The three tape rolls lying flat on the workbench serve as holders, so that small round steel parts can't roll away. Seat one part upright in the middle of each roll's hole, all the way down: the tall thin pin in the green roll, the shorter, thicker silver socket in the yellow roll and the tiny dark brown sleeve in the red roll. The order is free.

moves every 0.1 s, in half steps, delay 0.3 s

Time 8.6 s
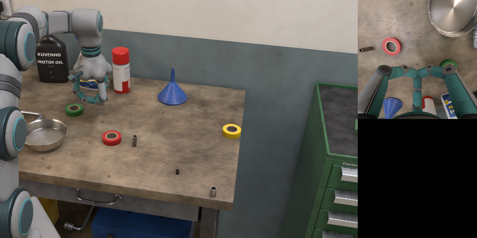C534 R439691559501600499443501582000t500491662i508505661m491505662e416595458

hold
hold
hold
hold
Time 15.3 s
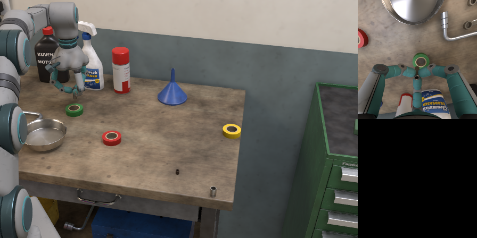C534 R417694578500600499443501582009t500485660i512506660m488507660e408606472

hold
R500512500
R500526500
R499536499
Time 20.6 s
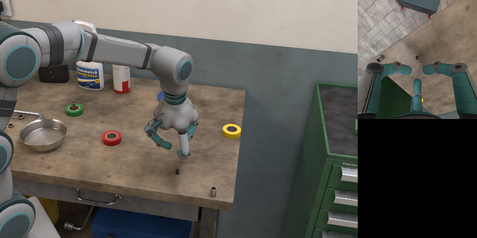C534 R510691495506599508469494595032t500474661i522513661m478513661e427584426

R570518440499504499500
R559530449
R537538467
R516536485
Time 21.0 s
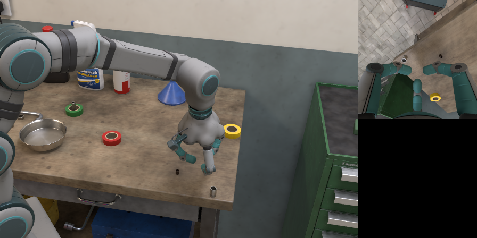C534 R527692480508599509474493596032t500474661i522513661m478513661e433585425

R504522496
hold
hold
hold
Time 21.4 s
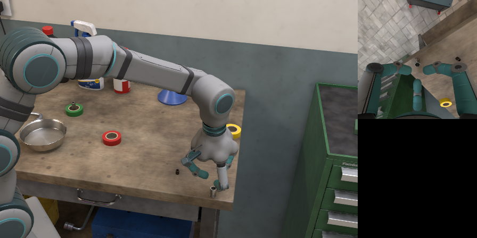C534 R534700474508599508475494597032t500474661i522513661m478513661e439587426

R501514501
R501530501
R499536501
R499532501
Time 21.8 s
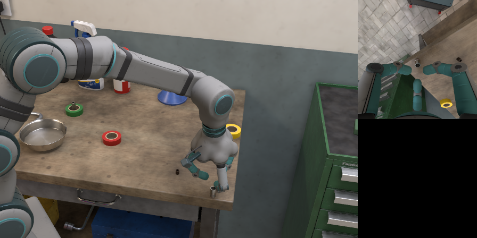C534 R534700474509599508475494597032t500474661i522513661m478513661e439587427

R500528500
R500520500
R500510500
hold
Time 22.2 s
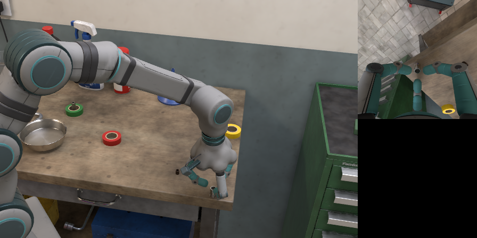C534 R534708475508599508475494597032t500474661i522513661m478513661e441589428

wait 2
Rt500506500i495498500m504497500
hold
Rt500505500i495497500m505497500
Rt500505500i495497500m505497500
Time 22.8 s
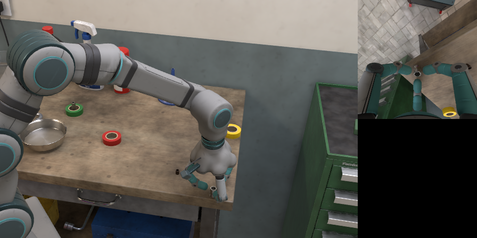C534 R534710475509599508475494597032t500474661i522513661m478513661e442590429

Rt500505500i495497500m505497500
Rt500505500i495497500m505497500
Rt500505500i495497500m505497500
Rt500501499i498499499m502499499
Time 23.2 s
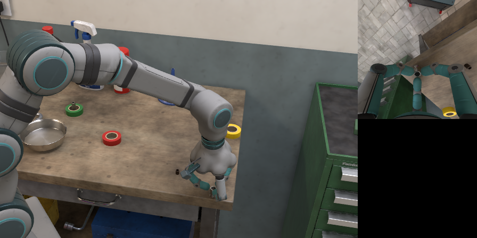C534 R534710475509599508475494597019t500481661i517510661m483510661e442590429

Rt500502497i496498496m504498496
Rt500504496i494496494m506497494
R500492500i493496494
R500474500t500503498i495497496m504498497
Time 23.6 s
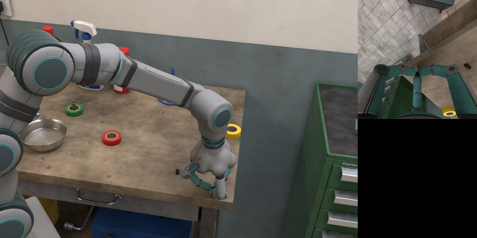C534 R534709475509599508475494597012t500485662i514508663m486508663e442589429

R501450501i496497496
R502430509
R508428530
R517442560i495497496
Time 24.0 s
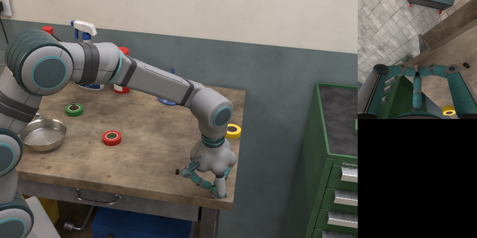C534 R534707475509599508475494597011t500485661i513508661m487508661e441589428

R521468583
R526486595t500504497m505497496
R527496599i494496495
R525498599
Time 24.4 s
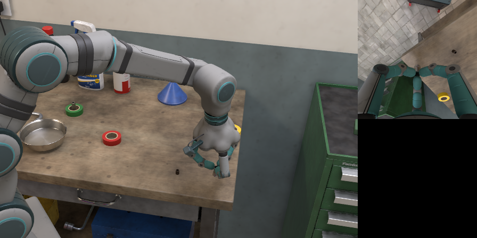C534 R535694479509599509475494597011t500485661i513508661m487508661e440588429

R525500599
R526500598
R526502598
R526500598
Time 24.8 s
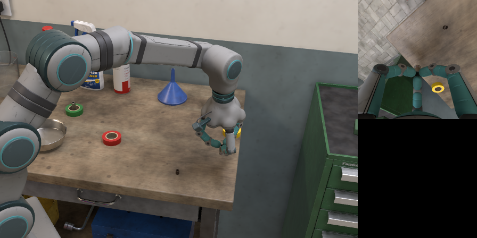C534 R542691503508599507475495597011t500485661i513508661m487507661e449595441

R525500593
R523500582
R520502576
R518504565
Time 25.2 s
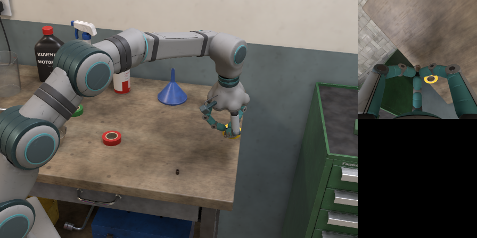C534 R547691524508599507475495597011t500485661i513508661m487507661e457606455

R514506555
R514506549
R512514540
R508524530
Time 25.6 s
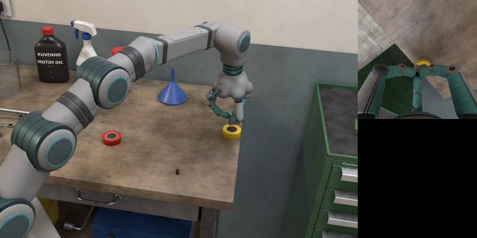C534 R552691539508599508475495597011t500485661i513508661m487507661e464622467

R506522522
hold
hold
R500498500
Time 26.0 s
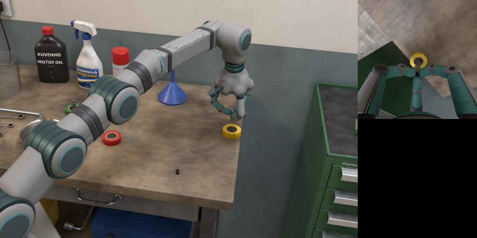C534 R554695550508599508475495597011t500485661i513508661m487507661e468638474

hold
R501506501
R501518501
R501532501
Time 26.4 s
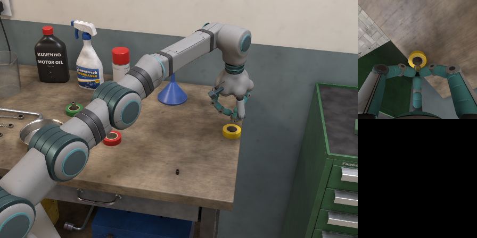C534 R555696551509599508475494597011t500485661i513508661m487507661e469641475

R501536501
R500538500
R500532500
R500526500
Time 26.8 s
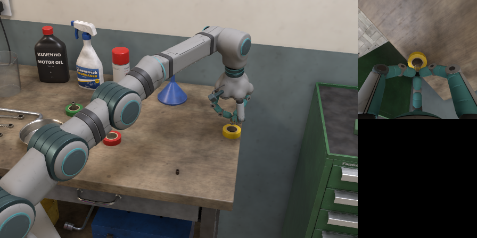C534 R555699551509599508475494597011t500485661i513508661m487507661e469641475

R500522500
R500512500
R500504500
hold
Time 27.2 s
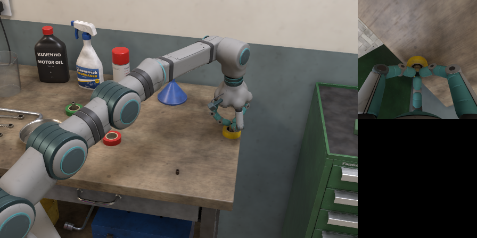C534 R555708551508599508475494597011t500485661i513508661m487507661e468640475

hold
Rt500502498i497497497m503498498
Rt500501500i499500500m501500500
Rt500498500i502501500m498501500
Rt500496500i504502500m496502500
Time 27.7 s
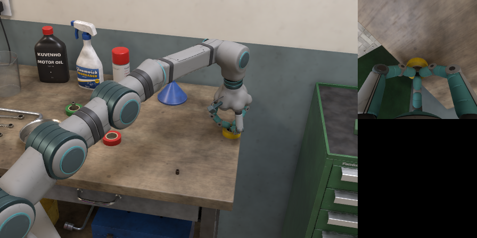C534 R555709551509599508475494597011t500485661i513508661m487507661e468640475

Rt500492500i507504500m493504500
hold
hold
hold
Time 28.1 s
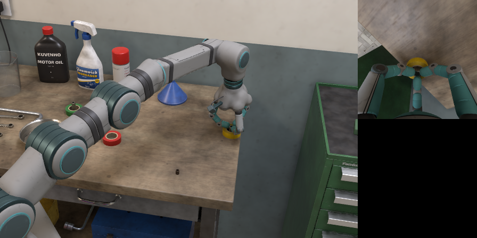C534 R555709551509599508475494597016t500482661i516509661m484509661e468640475

R500490500
R500472500
R497448497
R491428487
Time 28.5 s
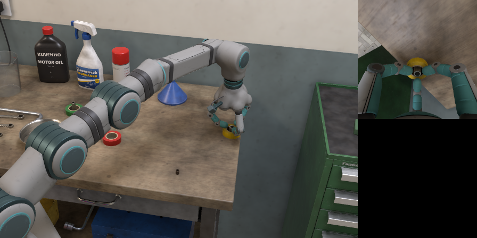C534 R555709551509599508475494597027t500476661i520512661m480511661e468640475

R483428478
R473454467
R465478461497500503500
R463484458
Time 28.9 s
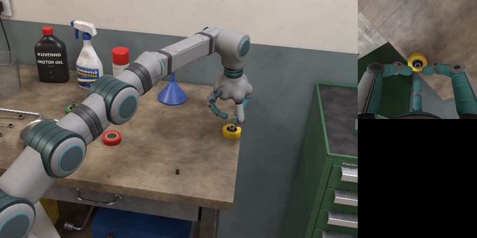C534 R554697550509599509475494597028t500476661i521512661m480512661e467636474

R459488451497500503500
R451494439496500504500
R445498433496500504500e460424450
R437498427496500504500
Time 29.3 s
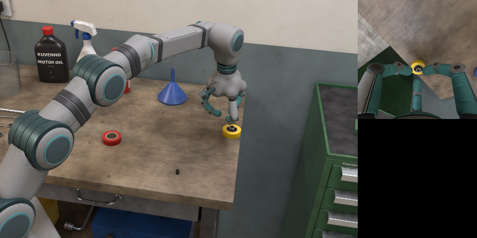C534 R547692542508599508475494597028t500476661i521512661m480512661e461619466

R431498420494500505500
R428498417494500505500
R431500417494500505500
R431502417494500505500
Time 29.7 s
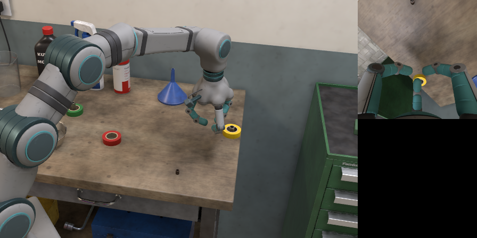C534 R533691526506600505475496597028t500476661i521512661m480512661e452602455

R431508420494500505500
R440526430494500505500
R452544444
R472550466
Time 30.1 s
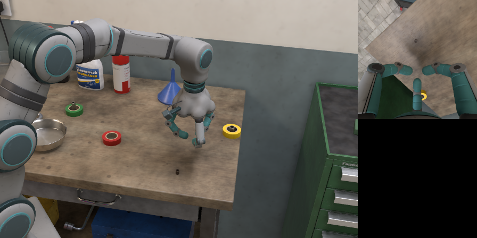C534 R518692508503600502475498597028t500476661i521512661m480512661e440590441

R488542487
R496524496
R499506499499500501500
hold
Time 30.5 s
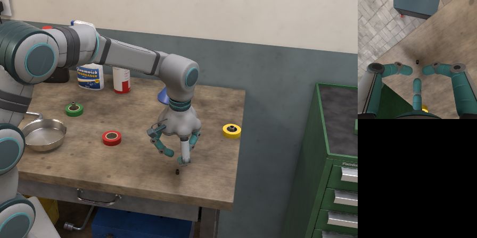C534 R509700498501600501475500597028t500476661i521512661m480512661e434587433

hold
R500514500
R500530500
R500538500
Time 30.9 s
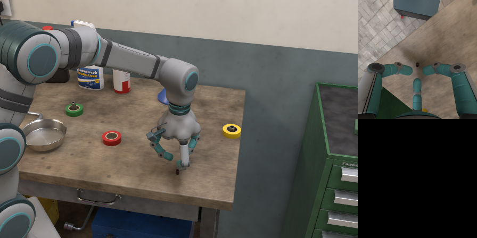C534 R508703497500600500475500597028t500476661i521512661m480512661e434587434

R501534501
R500528500
R500520500
R500510500
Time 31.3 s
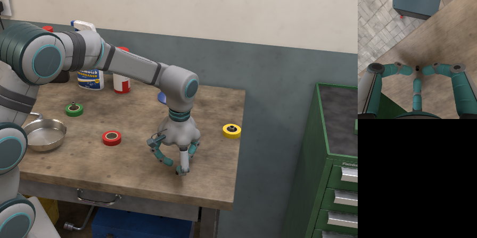C534 R509709497500600500475500597028t500476661i521512661m480512661e436588436

hold
hold
Rt500505500i496497500m504498500
hold
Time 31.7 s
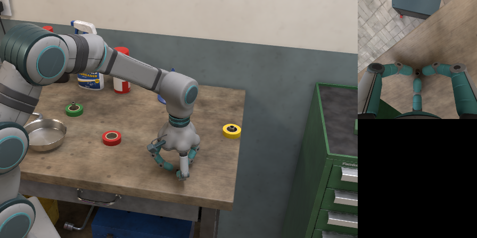C534 R509713497500600500475500597028t500476661i521512661m480512661e437590437

Rt500505500i495497500m504498500
Rt500505500i495497500m505497500
Rt500504500i495497500
Rt500504500i495497500m505497500
Rt500505500i495497500m505497500
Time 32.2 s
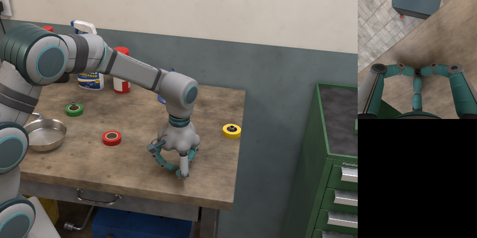C534 R509713497500600500475500597018t500482661i516509661m483509661e437589437

Rt500505500i495497499m505497499
Rt500505500i495497499m505497499
Rt500503497i495497496m504497496
R499500499i495497495m505497495
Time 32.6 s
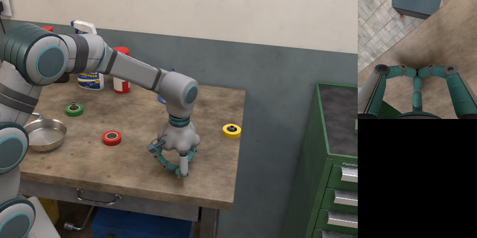C534 R509712497500600500475500597006t500487661i511506662m489506662e437589437

R499486499
R500464500
R497436503t500504497i494498495m506497495
R490420507i493497495
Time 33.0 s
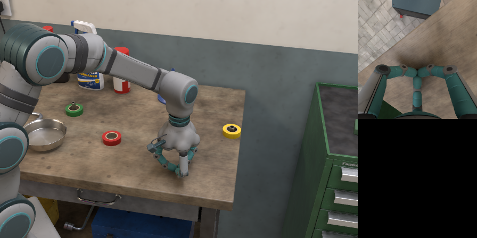C534 R509712497500600500475500597004t500487661i510505662m489506662e437589437

R470422524t500505496i492497494m507496494
R447442540
R429464553t500506496i491496493m508495494
R418486558
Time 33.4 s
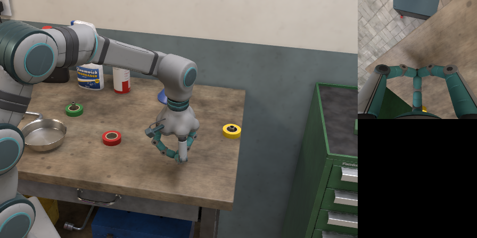C534 R507698499501600500475500597004t500487661i511505661m490506661e433586433

R415498561t500507495i489496492m509494493
R416500559t500507494i489495491m509493491
R416500559
R418500561t500508494i488495490m510493491
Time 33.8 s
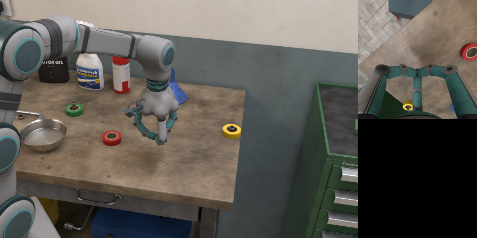C534 R491691510501600500475501597004t500487661i510505661m490506661e427585432

R418500561t500509493i487494489m511492490
R418500561
R422506557t500510492i486494488m512491488
R431512552i485493487m513491488
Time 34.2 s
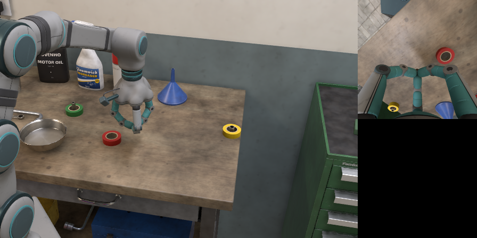C534 R473691524501600499475501597004t500488661i510505661m490506661e423585435

R451522536
R471526521t500511491i484493486m514490487
R488518508
Rt500512490i483492484m515489485
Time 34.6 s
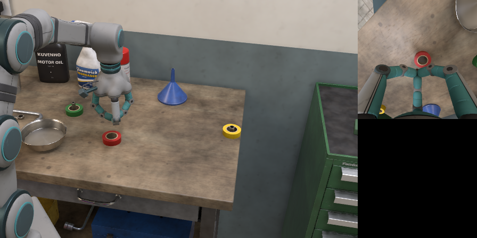C534 R456693536501600499475501597004t500488661i510505661m490506661e420587441

hold
R500500500501500501500t500513489i481492483m516489484
hold
R500502500t500514489i480491482m517488483
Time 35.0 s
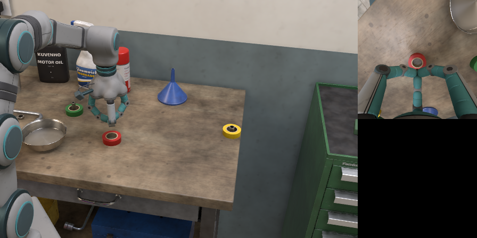C534 R454696537500600500475500597004t500488661i510505661m490506661e419588444

R500512500
R500526500
R500538500
R500542500
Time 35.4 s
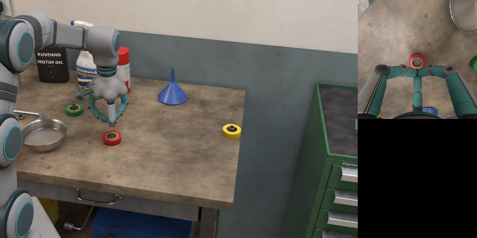C534 R454697538500600500475500597004t500488661i510505661m490507661e420588443

R500540500
R500534500
R500526500
R500518500
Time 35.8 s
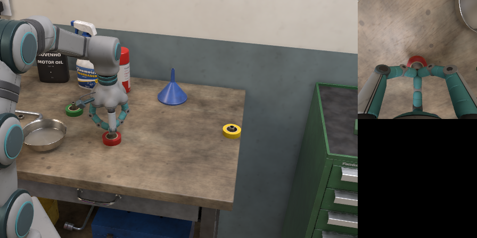C534 R454705538500600500475500597004t500488661i510505661m490507661e420589446

hold
hold
R500500500
hold
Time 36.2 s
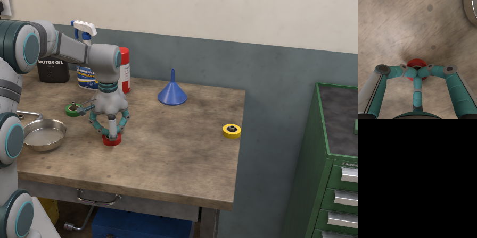C534 R454710538500600500475500597004t500488661i510505661m490507661e421591448

Rt500511491i484493487m513490487
Rt500504497i494498496m505496496
Rt500499500i501500500m499500500
Rt500497500i503502500m497502500
Rt500494500i505503500m495503500
Rt500487500i512508500m488507500
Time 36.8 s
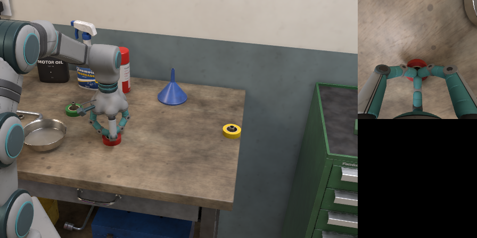C534 R454711538500600500475500597004t500488661i510505661m490507661e421591448

Ri511507500
Rt500493500i509506500m492504500
Ri503502500m497501500
hold
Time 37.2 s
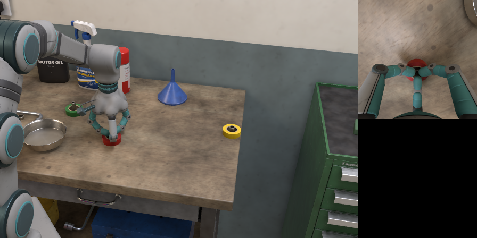C534 R454710538500600500475500597016t500481661i515508661m485509661e421591448

R500498500
R500486500
R500470500
R500450500
